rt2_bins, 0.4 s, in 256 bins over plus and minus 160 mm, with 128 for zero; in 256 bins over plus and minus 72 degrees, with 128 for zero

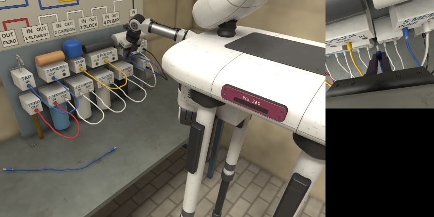R 835 -184 352, 45 0 -89, -2 -100 -1, 13. Base. Camera -154 637 855, 54 -63 -55, -74 -67 3

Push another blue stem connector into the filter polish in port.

0 141 152 122 128 128 128 254 128 128 128
